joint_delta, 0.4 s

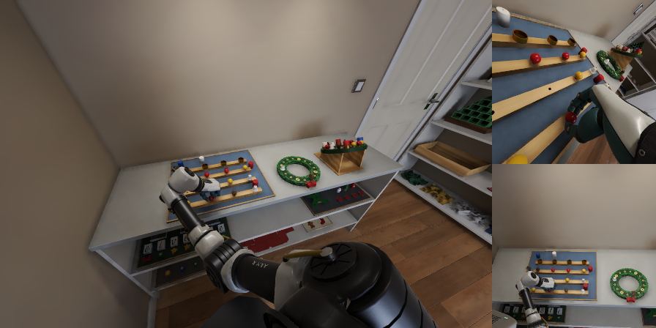R joints 36 -7 68 -43 -98 81, 550 -280 871, 0 0 -100, 8 -100 0, 20, tips 15 27 124, 23 61 125, 6 63 125, -10 41 58, -21 41 53. Torso joints 359. Base. Camera 71 -60 1473, 58 -53 -62, -66 -75 2

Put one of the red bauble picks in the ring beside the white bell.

R508499520497479482485t500511498i499496498m500495498r499501499l500501498
